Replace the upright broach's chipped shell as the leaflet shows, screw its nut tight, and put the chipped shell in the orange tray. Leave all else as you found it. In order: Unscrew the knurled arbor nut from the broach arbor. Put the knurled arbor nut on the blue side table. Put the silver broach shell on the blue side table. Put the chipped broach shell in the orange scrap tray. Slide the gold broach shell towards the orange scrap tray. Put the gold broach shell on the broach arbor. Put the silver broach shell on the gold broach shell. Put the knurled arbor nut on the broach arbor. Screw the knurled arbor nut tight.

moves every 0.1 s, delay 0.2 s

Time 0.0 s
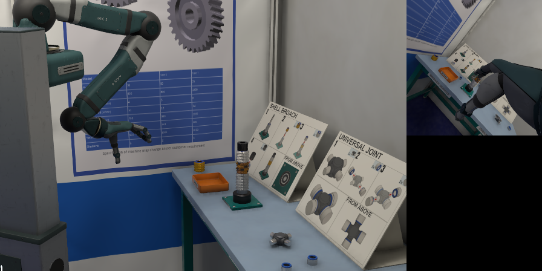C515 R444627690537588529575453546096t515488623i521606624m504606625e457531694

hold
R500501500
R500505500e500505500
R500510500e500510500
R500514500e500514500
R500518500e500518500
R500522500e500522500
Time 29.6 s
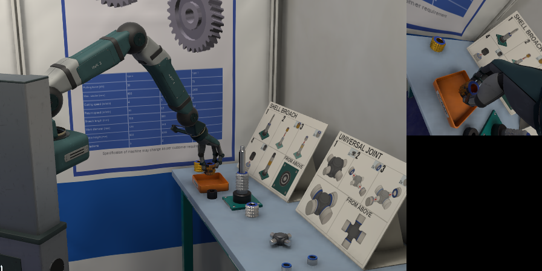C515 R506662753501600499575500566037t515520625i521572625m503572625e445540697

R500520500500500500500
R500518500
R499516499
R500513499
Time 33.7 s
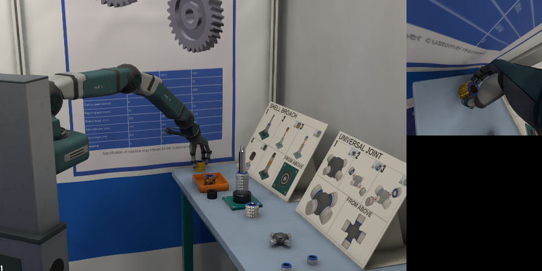C515 R497675800501600499558500581046t515516625i521577626m504578625e438574715

Rt501511499i500492499m500495500
R500499498i499491499
R502496491500501500500t501512498i499490498m500496500
R505494485500502500500m500495499
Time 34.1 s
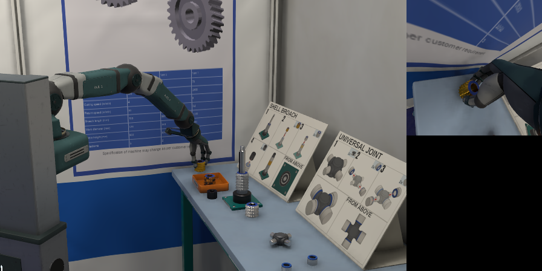C515 R497675800501600499558500581038t515520624i521574625m504574625e438574715

R505497484500502500500
R504502486500502500500m500496499
R502503492
hold
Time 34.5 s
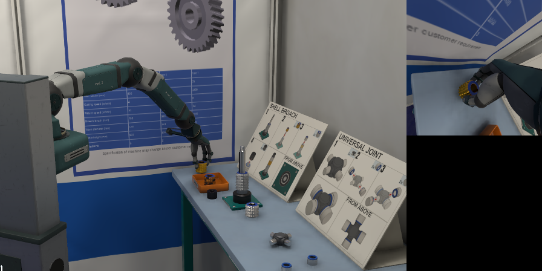C515 R498674794501600499560500580038t515520624i521573625m504573625e439569714

hold
R501500499501504502500t501511498i500492499m500497499
R501500499503508505500t501510498i500493499
R501500499505510506500t501509499m500498500
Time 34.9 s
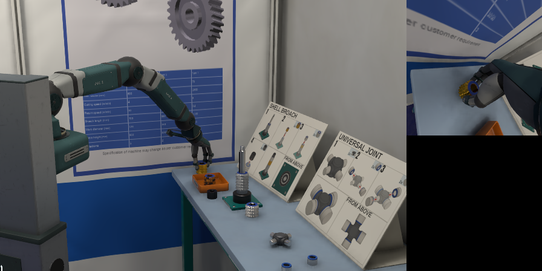C515 R499675793501600500561500579038t515520624i521573625m504573625e440568713

R501500499505510505500
R501500499505510505500t501508499
R501500499506510505500i500494499
R501500499506510505500
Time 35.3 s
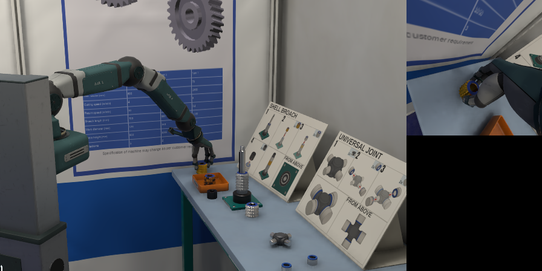C515 R499675793493600507572500569038t515520624i521574625m504573625e440568713

R501500498506510505500
R500500498506510504500i499494499
R500500498507510504500
R500500499507510504500
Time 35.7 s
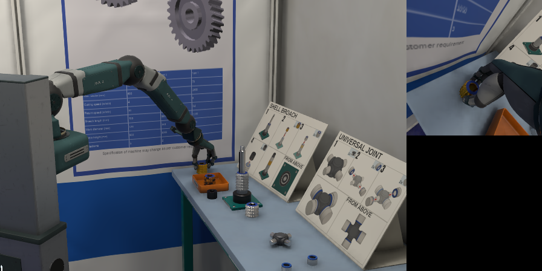C515 R499675793488598518582500557038t515520624i522574625m504573625e441567712

R500500499507510504500
R500500498508510504500
R500500498509510504500
R500501498509510504500
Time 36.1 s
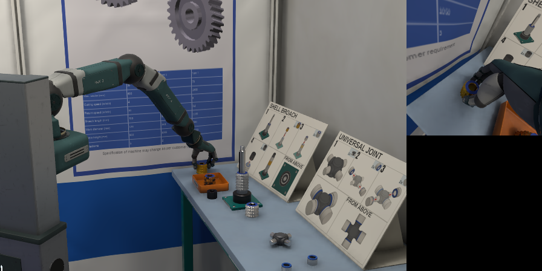C515 R499675793485594531590500544038t515520624i521574625m504573625e441566712

R500501498510510504500
R500501498511510503500
R499501497512510503500
R499501497513510503500
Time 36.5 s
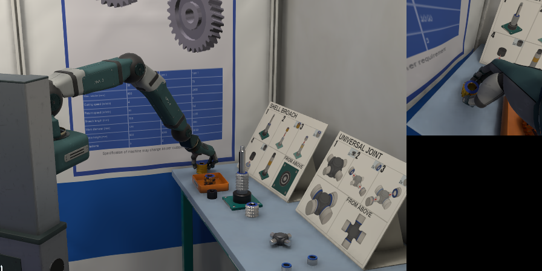C515 R499675792486587546596500529039t515520624i521574625m504573625e442565711

R499502498513509503500t500506499i500495499
R500501499509506502500t500502500i500498500m500499500
R500501500504502500500t500499500i500501500m500501500
R500500500t500497500i500504500m500503500
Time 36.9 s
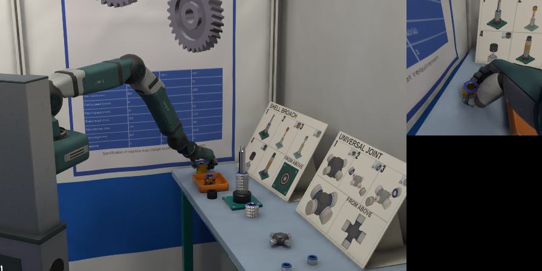C515 R499675792490577563599500516039t515519624i521574625m504573625e442566711

R500500500499499500500t500496500i500506500m500506500
R500500500496497498500t500491500i500509500m500509500
R500499501494495496500t500493500i500506500
R499499502492492494500t500496500
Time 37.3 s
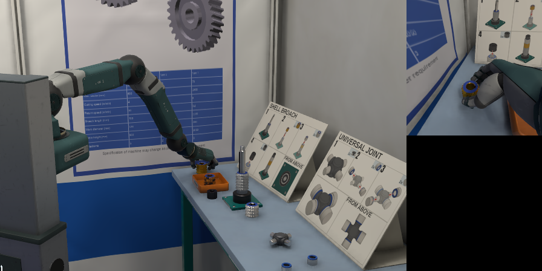C515 R499675792490576564599499516048t515515625i521579626m504578625e442567711

R499499502490490492500
R500499502489489491500
R500498502489488491500
R499498502489488491500
